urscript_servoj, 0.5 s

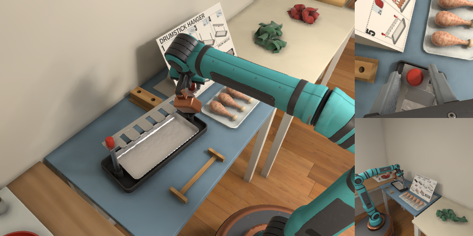R joints -9 -13 105 -27 79 -108, 570 -24 201, 23 -42 -88, -87 -50 1, 42. Camera 55 539 838, 49 -47 -73, -69 -72 0
servoj([-0.1496, -0.2242, 1.8242, -0.4708, 1.3791, -1.8914])
rq_move(158)

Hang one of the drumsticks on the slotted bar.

servoj([-0.1687, -0.2212, 1.7242, -0.4039, 1.5390, -1.8312])
